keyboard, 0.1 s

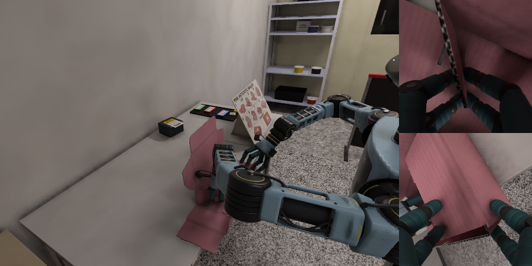R 189 597 779, -66 72 -22, 67 69 28, 56, tips 19 -35 131, 19 37 131, -19 39 131, -19 -36 131. L 33 661 660, -12 99 2, 10 -1 100, 0, tips 19 3 128, 19 -10 129, -19 -6 130, -19 4 130. Base. Camera 1501, -2 48 88, 100 5 0

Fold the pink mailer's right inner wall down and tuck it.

R> x3 index 0 -1 0
